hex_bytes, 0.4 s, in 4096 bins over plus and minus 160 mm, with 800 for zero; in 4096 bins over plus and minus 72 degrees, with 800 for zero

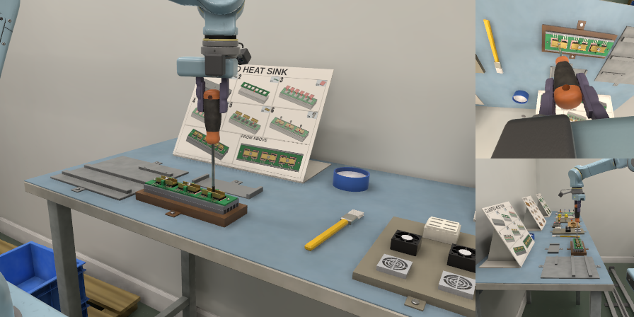R -30 122 758, 0 100 1, -97 0 25, 31. Base. Camera 335, 0 28 96, 100 -2 0

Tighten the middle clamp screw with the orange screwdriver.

8157FB8007FF8018D7B36800800800
